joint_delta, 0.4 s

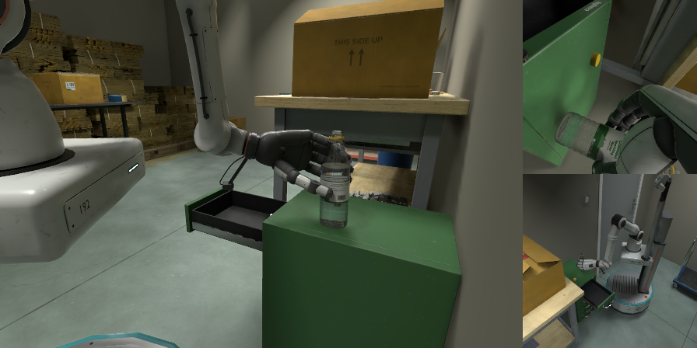R joints -49 49 123 86 -85 -62, 571 209 721, 63 -71 -32, 75 66 0, 50, tips 22 31 176, 30 104 178, 5 102 178, -18 101 172, -39 102 155. Torso joints 434. Camera 358 -360 931, 9 95 -29, 100 -9 0

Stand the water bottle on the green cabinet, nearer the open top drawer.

R500521488500495510485t499514497i500491499m500496499r500499500l500500500
